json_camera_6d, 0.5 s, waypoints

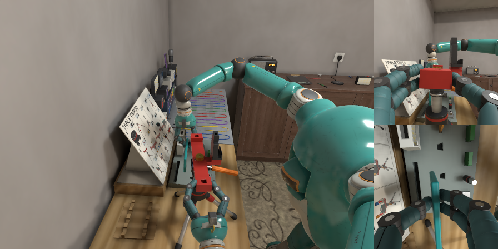R 1 84 1096, 7 88 47, 99 -3 -10, 4, tips 0 -11 145, 12 10 146, -12 10 146. L 46 169 685, -8 -74 67, 99 0 11, 35, tips 0 27 145, 12 -26 146, -12 -25 146. Base. Camera 747, 1 -88 -47
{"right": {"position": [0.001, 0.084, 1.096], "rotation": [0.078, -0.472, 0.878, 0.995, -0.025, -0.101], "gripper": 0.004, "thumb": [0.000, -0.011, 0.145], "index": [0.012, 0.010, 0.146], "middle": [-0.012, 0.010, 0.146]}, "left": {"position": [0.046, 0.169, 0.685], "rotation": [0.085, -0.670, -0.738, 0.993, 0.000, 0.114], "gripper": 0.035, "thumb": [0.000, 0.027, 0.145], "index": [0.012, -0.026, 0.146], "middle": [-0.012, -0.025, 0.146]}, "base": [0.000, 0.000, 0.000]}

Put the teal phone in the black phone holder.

{"right": {"position": [0.084, 0.042, 1.009], "rotation": [0.040, -0.470, 0.882, 0.997, -0.040, -0.067], "gripper": 0.000, "thumb": [0.000, 0.013, 0.131], "index": [0.012, -0.009, 0.137], "middle": [-0.012, -0.009, 0.137]}, "left": {"position": [0.046, 0.169, 0.685], "rotation": [0.087, -0.671, -0.737, 0.993, 0.000, 0.118], "gripper": 0.021, "thumb": [0.000, -0.008, 0.130], "index": [0.012, 0.003, 0.134], "middle": [-0.012, 0.003, 0.135]}, "base": [0.000, 0.000, 0.000]}
